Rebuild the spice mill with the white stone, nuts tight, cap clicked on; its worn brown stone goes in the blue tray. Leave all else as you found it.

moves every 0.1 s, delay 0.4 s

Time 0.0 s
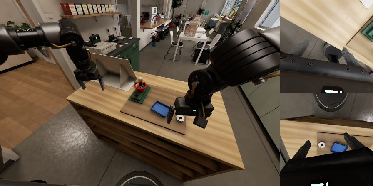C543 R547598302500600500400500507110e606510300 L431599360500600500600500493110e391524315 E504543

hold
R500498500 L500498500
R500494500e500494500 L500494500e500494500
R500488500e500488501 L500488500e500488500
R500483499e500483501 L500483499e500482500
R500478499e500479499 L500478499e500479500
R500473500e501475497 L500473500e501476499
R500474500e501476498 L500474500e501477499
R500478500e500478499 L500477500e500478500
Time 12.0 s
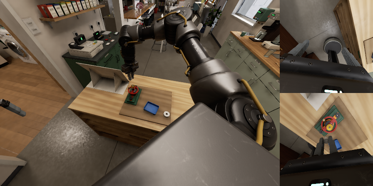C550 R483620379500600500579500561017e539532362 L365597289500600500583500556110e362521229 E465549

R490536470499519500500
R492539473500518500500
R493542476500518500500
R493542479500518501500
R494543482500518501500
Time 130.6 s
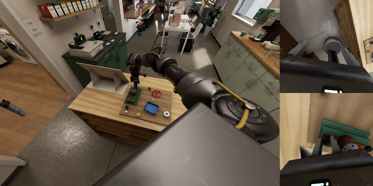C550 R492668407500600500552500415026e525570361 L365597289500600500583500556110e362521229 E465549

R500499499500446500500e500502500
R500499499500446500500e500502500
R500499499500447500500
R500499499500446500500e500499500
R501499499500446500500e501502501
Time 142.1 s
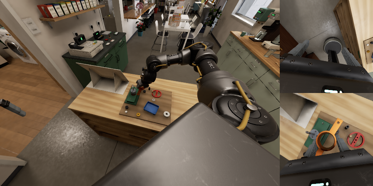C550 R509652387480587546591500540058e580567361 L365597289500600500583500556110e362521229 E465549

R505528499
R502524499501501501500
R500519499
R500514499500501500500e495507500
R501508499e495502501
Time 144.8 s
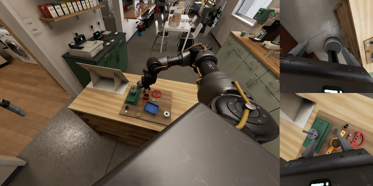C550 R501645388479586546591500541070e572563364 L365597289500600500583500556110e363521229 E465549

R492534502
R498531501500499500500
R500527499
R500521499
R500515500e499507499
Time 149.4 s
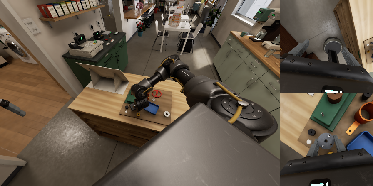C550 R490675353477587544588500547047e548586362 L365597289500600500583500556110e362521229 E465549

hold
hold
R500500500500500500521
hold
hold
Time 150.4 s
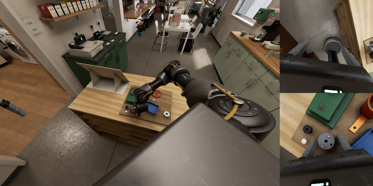C550 R491679353477587544588500547068e550589361 L365597289500600500583500556110e362521229 E465549

R497477528
R496482541
R495486549e520482503
R495490549e516486502
R495494545e512491501
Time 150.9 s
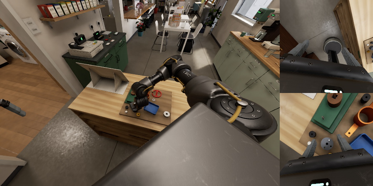C550 R490666359477587544588500547068e551580364 L366597289500600500583500556110e363521229 E465549

R495498541
R496503533
R498509525
R499514515
R500516506
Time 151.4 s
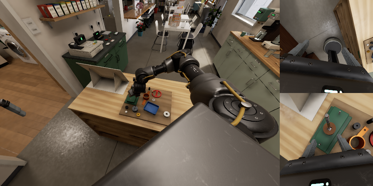C550 R487662383477587544588500547068e558574365 L365597289500600500583500556110e362521229 E465549

R500514501
R500510499
R500506499
R500503499
hold
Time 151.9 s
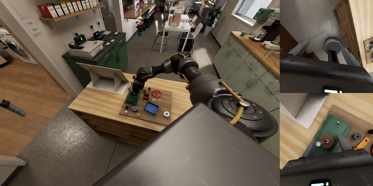C550 R486669391477587544588500547068e558578364 L365597289500600500583500556110e362521229 E465549

hold
R500500499500500500460
R500500499500500500460
R500500500500500500460
R500500500500500500460
R500498500500500500490
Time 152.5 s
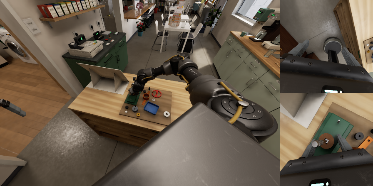C550 R486671391477587544588500547068e558579364 L365597289500600500583500556110e362521229 E465549

R500487500500500500490
R500474500500500500490
R500462500
R500454500e502471504
R500454500e502470504
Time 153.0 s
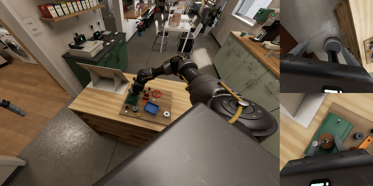C550 R486670391477587544588500547047e558578364 L365597289500600500583500556110e362521229 E465549

R500459500e501475502
R500466500e501478502
R501472500500501500500
R507481495500503500500
R513491488500505500500
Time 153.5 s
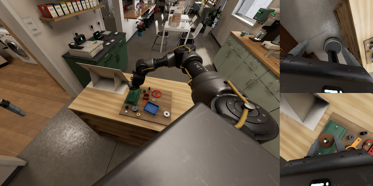C550 R486648391476587544588500547047e560564366 L365597289500600500583500556110e363521229 E465549

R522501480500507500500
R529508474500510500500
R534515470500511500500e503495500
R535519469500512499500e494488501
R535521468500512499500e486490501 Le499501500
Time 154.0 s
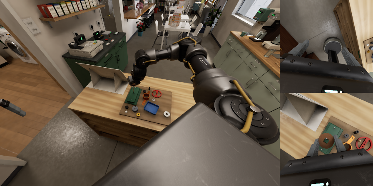C550 R490638387479587545591500542047e563559366 L365597289500600500583500556110e363521229 E465549

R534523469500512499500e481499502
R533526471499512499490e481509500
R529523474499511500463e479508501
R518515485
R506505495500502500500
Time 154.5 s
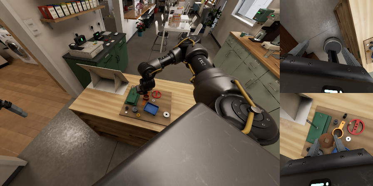C550 R508648371488586549597500523037e559558366 L365598289500600500583500556110e362523229 E465549

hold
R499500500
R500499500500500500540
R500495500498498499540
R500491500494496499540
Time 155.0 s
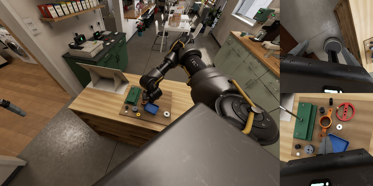C550 R518656363494587550599501511000e554560366 L365597289500600500583500556110e362522229 E465549

R496490503492494498540
R492493506490492498534
R489503508488491498500
R488514510487490497500
R489521509487489496500
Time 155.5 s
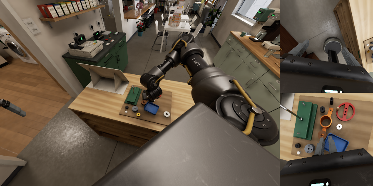C550 R518653363494589545599500514029e561557366 L366597289500600500583500556110e362522229 E465549

R491522507486489496500
R493521504487490497500
R495519502489491497500
R497517501491492496500
R498515501492493496500
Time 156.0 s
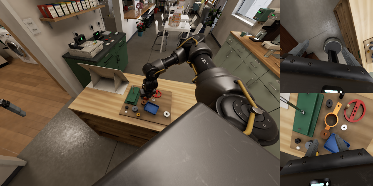C550 R512660367494598519594499534056e566559365 L365597289500600500583500556110e362522229 E465549

R499512501494495497500
R500509500496496498500
R501506499
R501504500
R500502500500500500500
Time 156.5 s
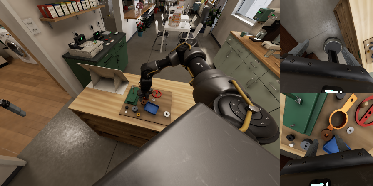C550 R510668368499600503589500546056e561564366 L365597289500600500583500556110e362522229 E465549

hold
R500500500
hold
hold
R500506500500499500500e496501500
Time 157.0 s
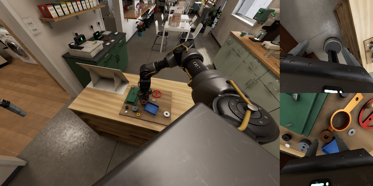C550 R510671368500600500588500548056e559565366 L365597289500600500583500556110e362522229 E465549

R500513500
R500516500500498500500
R500515500
R499511500500499500500
R500509500500499500500
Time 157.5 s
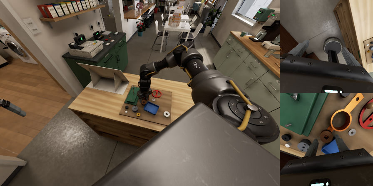C550 R510673368500600500587500549056e558567366 L365598289500600500583500556110e362522229 E465549

R500505500
hold
hold
R500500500500500500460
R500500500500500500460
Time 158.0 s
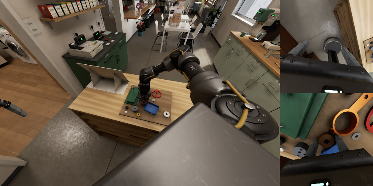C550 R510680369500600500586500551056e557571365 L365598289500600500583500556110e362522229 E465549

R500500500500500500460
hold
R500500499500500500490
R500500499500500500490
R500494500500500500490
R500480500
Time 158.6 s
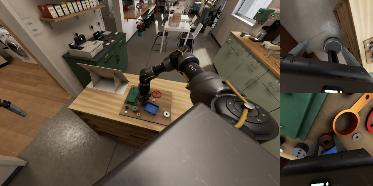C550 R510680369500600500586500551047e557571365 L365598289500600500583500556110e362522229 E465549

R501466499500502500500
R504457497500509500500
R508456493500515500500e517472500
R514461488500517500500
R520472483499517499500
R525487479499516499500
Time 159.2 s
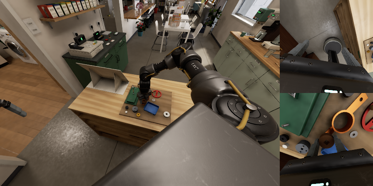C550 R510670368500600500587500549046e561563365 L365598289500600500583500556110e362522229 E465549

R525502479499515500500
R521516483500513500500
R515524487500512500500
R509525492500511500500
R505522496500510500500
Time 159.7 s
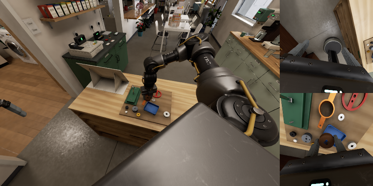C550 R520655360500600500598500520046e574557364 L365598289500600500583500556110e362522229 E465549

R502519498500507500500
R501514499500505500500
R500509500e495502501
R500505500e498500501
hold
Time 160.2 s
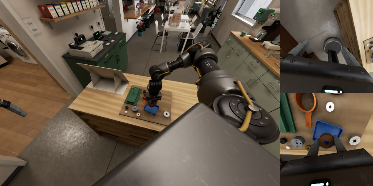C550 R526667355500600500600500500046e576565363 L365598289500600500583500556110e362522229 E465549

hold
hold
R501507499
R501515498
R501517498501500500500
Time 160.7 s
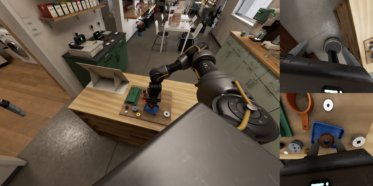C550 R526670355500600500600500497046e575566363 L365597289500600500583500556110e362522229 E465549

R500515498
R500512499501500500500
R500508499
R500504500
R500501500
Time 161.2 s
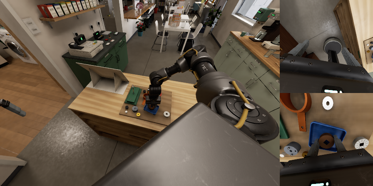C550 R526677354500600501600500497046e574570363 L365597289500600500583500556110e362522229 E465549

hold
hold
R500500500500500500522
hold
hold
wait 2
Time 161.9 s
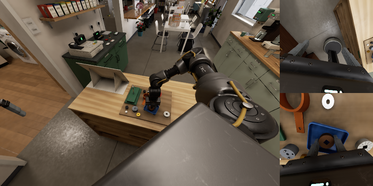C550 R526679354500600501600500496046e573572363 L365597289500600500583500556110e362522229 E465549

hold
R500493500
R500483500
R501473499502497500500
R503466499506491500500
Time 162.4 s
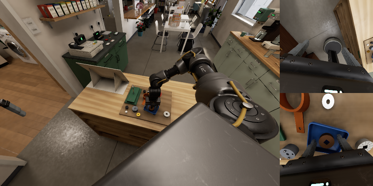C550 R526679354500600501600500496068e573572363 L365597289500600500583500556110e362522229 E465549

R505461498509486500500e509475500
R510460496510484501500e515474497
R517464492510484501500
R525469489510484502500
R526479488509486502500
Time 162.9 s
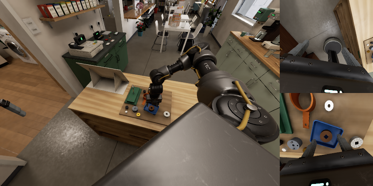C550 R527664354499600509600500508068e577563362 L365597289500600500583500556110e362522229 E465549

R520492490506490502500
R515499493504493501500
R513501495504495501500
R512501494503495501500e521501489
R513501493503494501500e517488489
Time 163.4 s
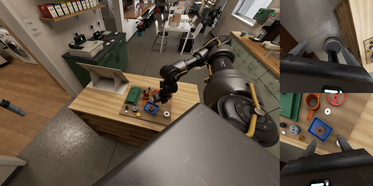C550 R537651349491597524594500534068e593557357 L365597289500600500583500556110e362522229 E465549

R517507491505491503500e533492480
R521515489506489504500e557516458
R522520488506488505500e566528439
R521523491507488505500
R516523494507489505500
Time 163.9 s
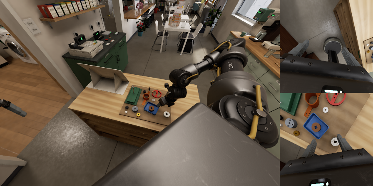C550 R545653345485594529589500545068e606556349 L366598289500600500583500556110e363522229 E465549

R510522498506490504500
R505520500505491504500
R502516500504493503500
R501512500503495503500
R501508500e497504502
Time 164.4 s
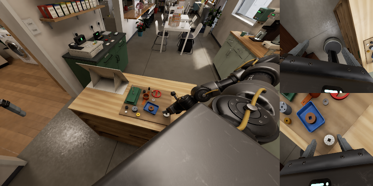C550 R553665341472589535578500562068e627565328 L365597289500600500583500556110e362522229 E465549

R501504500e499503500
Re499501500
hold
hold
hold
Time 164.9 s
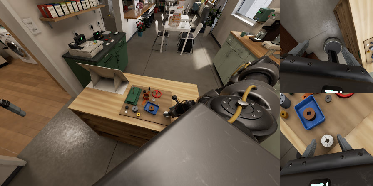C550 R555670341466587536573500568068e626566329 L365597289500600500583500556110e362521229 E465549

R500508500e495506504
R500516500e491511509
R500518499e490515508
R499516500e493512506
R499512500e495511503
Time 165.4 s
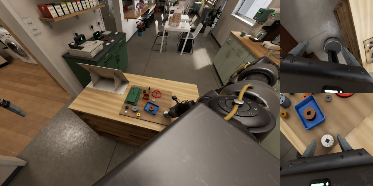C550 R555671341466587536573500568068e625567330 L365597289500600500583500556110e362522229 E465549

R500509500
hold
hold
R500500500
hold
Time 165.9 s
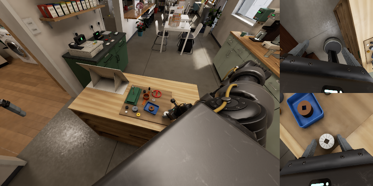C550 R554679341466587536573500568068e622573333 L365597289500600500583500556110e362522229 E465549

R500500500500500500460
R500500500500500500460
R500500500500500500460
R500500500500500500460
R500499500500500500460
R500499500500500500490
R500499500500500500490
R500495499500500500490
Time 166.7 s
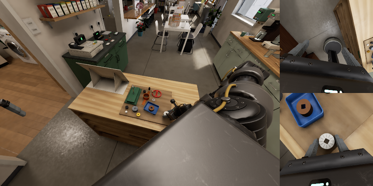C550 R554679341466587536573500568047e622574334 L365597289500600500583500556110e362522229 E465549

R499489500
R493480505500501500500
R485472511500503500500
R474469518500504500500
R467470523500505500500
